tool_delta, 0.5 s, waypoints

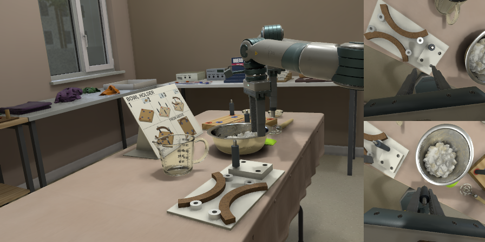R 335 243 1260, 0 100 0, 18 0 98, 25. L 225 286 1038, 1 100 0, -10 0 100, 50. Base. Camera 445, -2 22 98, 100 8 0

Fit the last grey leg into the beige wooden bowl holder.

R500501500500500500490 L567542499500502500500 B500500500
